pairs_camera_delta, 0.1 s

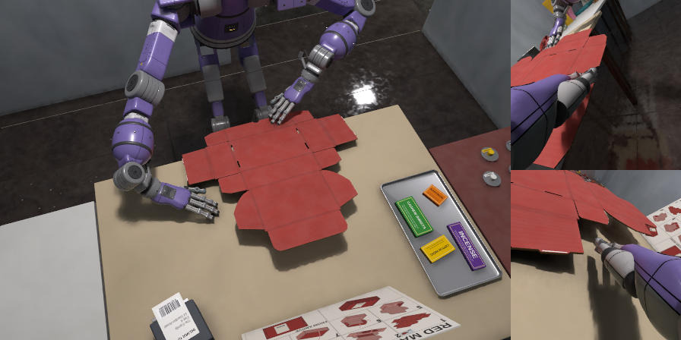R -212 119 1229, 19 54 82, 96 8 -28, 29, tips 55 104 74, 27 143 97, 5 153 103, -18 145 97. L 126 -223 1453, -9 60 80, 70 -54 48, 30, tips 55 -104 74, 27 -144 97, 4 -154 101, -18 -146 96. Base. Camera 1889, -2 -52 -86

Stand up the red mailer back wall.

R: position x=+39 y=+3 z=-2 rotation rx=+0.0 ry=+0.5 rz=+0.9 grip=-1 thumb thumb_x=+0 thumb_y=+0 thumb_z=+0 middle middle_x=+0 middle_y=+0 middle_z=+0 ring ring_x=+0 ring_y=+0 ring_z=+0 | L: position x=+0 y=+2 z=+2 rotation rx=+0.2 ry=+0.1 rz=-0.2 grip=-1 thumb thumb_x=-1 thumb_y=-1 thumb_z=+0 index index_x=+0 index_y=+1 index_z=+0 middle middle_x=+0 middle_y=+1 middle_z=+1 ring ring_x=-1 ring_y=+0 ring_z=+1 | base forward=+0 left=+0 turn_left=+0.0
